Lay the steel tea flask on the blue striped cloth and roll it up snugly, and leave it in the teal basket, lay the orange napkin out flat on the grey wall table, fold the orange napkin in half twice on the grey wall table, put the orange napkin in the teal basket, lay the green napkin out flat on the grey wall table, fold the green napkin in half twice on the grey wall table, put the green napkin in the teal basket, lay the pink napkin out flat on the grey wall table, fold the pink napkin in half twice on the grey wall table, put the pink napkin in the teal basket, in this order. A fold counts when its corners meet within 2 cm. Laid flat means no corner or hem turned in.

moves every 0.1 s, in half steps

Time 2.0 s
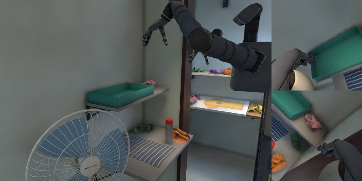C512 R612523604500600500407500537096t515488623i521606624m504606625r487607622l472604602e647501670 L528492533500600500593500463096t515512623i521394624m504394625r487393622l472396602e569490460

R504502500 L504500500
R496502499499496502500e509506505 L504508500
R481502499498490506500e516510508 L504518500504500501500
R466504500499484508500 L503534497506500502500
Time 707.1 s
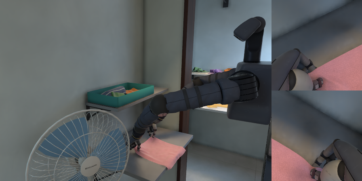C512 R529656587503595470413517547000t515539623i517552625m507544567r490541559l478541554e614560603 L502655538531594516580484442000t515460623i517448624m507455563r490457556l478458551e527558454

L497500501
hold
hold
hold
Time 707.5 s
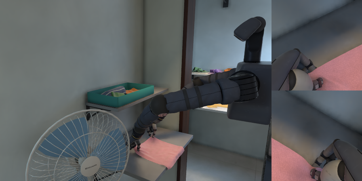C512 R529656587503595470413517547000t515539623i517552625m507544567r490541559l478541554e614560602 L502655538531594517580484442000t515460623i517448624m507455563r490457556l478458551e528558455

hold
hold
R501500503
hold
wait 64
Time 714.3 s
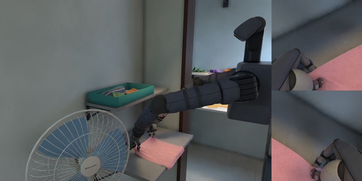C512 R529656588503596471413517547000t515539623i517552625m507544567r490541559l478541554e614560603 L502655538531594517580484442000t515460623i517448624m507455563r490457556l478458551e528558455

R500500500 L500500500500502500500
R495500502 L494502504497502501500
R491502507 L486504509
R486504509 L482504512497502501500
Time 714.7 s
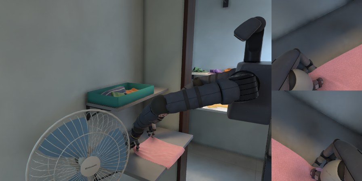C512 R527656589503596470413517547000t515539623i517552625m507544567r490541559l478541554e613560602 L500656539530594515580484442000t515460623i517448624m507455563r490457556l478458551e528559456

R483504511 L483504511497502503500
R483504511 L483504511497502503500
R485504511 L483506511497502503500
R484504509 L485506511497502503500
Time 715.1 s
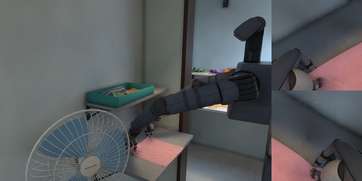C512 R524657591503595470413517547000t515539623i517552625m507544567r490541559l478541554e611563599 L496657541529595512579483440000t515460623i517448624m507455563r490457556l478458551e529562460

R481504510 L485506511
R482506512 L484506513497502501500
R484506509 L486506509i501506498
R492504505t501501500i500500499m500500502r500500502l501499501 L492502505497500501500t501496499i501503499m500500502r500501502l500501501
